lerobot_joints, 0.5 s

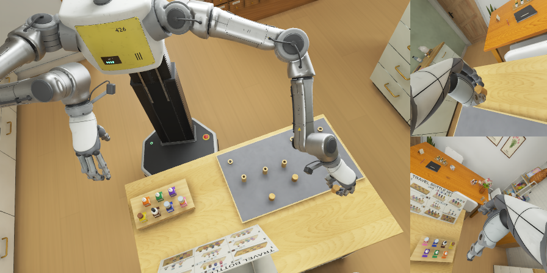R joints 99 42 -65 104 -109 94 -98, 562 11 548, 0 0 -100, 100 0 0, 104, tips 9 -10 133, 25 112 135, 7 113 135, -11 113 131. L joints 33 77 -70 73 41 -37 89, 591 729 159, 0 0 -100, -66 -75 0, 16, tips 16 -33 134, 25 -65 135, 6 -66 135, -11 -47 60. Torso joints 877. Base. Camera 951 365 1253, -51 -9 -86, 5 99 -13
{"right_j1.pos": 99.2, "right_j2.pos": 42.0, "right_j3.pos": -65.2, "right_j4.pos": 104.3, "right_j5.pos": -109.0, "right_j6.pos": 93.7, "right_j7.pos": -98.5, "right_grip.pos": 100, "right_thumb_x.pos": 8.8, "right_thumb_y.pos": -10.0, "right_thumb_z.pos": 133.1, "right_index_x.pos": 24.9, "right_index_y.pos": 112.2, "right_index_z.pos": 134.9, "right_middle_x.pos": 6.5, "right_middle_y.pos": 112.7, "right_middle_z.pos": 135.3, "right_ring_x.pos": -11.4, "right_ring_y.pos": 113.1, "right_ring_z.pos": 131.4, "left_j1.pos": 33.0, "left_j2.pos": 76.7, "left_j3.pos": -69.8, "left_j4.pos": 73.4, "left_j5.pos": 40.8, "left_j6.pos": -37.1, "left_j7.pos": 88.9, "left_grip.pos": 16, "left_thumb_x.pos": 15.6, "left_thumb_y.pos": -32.8, "left_thumb_z.pos": 134.1, "left_index_x.pos": 25.1, "left_index_y.pos": -64.9, "left_index_z.pos": 135.0, "left_middle_x.pos": 6.4, "left_middle_y.pos": -65.9, "left_middle_z.pos": 135.1, "left_ring_x.pos": -10.7, "left_ring_y.pos": -47.0, "left_ring_z.pos": 60.0, "t1.pos": 877.4, "forward.pos": 0.0, "left.pos": 0.0, "turn_left.pos": 0.0}

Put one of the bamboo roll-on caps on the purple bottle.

{"right_j1.pos": 99.2, "right_j2.pos": 42.0, "right_j3.pos": -65.2, "right_j4.pos": 104.3, "right_j5.pos": -109.1, "right_j6.pos": 93.6, "right_j7.pos": -98.4, "right_grip.pos": 100, "right_thumb_x.pos": 8.8, "right_thumb_y.pos": -9.9, "right_thumb_z.pos": 133.1, "right_index_x.pos": 24.9, "right_index_y.pos": 112.2, "right_index_z.pos": 134.9, "right_middle_x.pos": 6.5, "right_middle_y.pos": 112.7, "right_middle_z.pos": 135.4, "right_ring_x.pos": -11.4, "right_ring_y.pos": 113.1, "right_ring_z.pos": 131.4, "left_j1.pos": 37.1, "left_j2.pos": 74.0, "left_j3.pos": -69.7, "left_j4.pos": 85.8, "left_j5.pos": 34.1, "left_j6.pos": -47.3, "left_j7.pos": 93.0, "left_grip.pos": 2, "left_thumb_x.pos": 14.6, "left_thumb_y.pos": -48.8, "left_thumb_z.pos": 129.1, "left_index_x.pos": 24.1, "left_index_y.pos": -57.4, "left_index_z.pos": 132.6, "left_middle_x.pos": 6.1, "left_middle_y.pos": -57.5, "left_middle_z.pos": 131.4, "left_ring_x.pos": -10.7, "left_ring_y.pos": -46.3, "left_ring_z.pos": 60.1, "t1.pos": 878.1, "forward.pos": 0.1, "left.pos": -0.1, "turn_left.pos": 0.0}
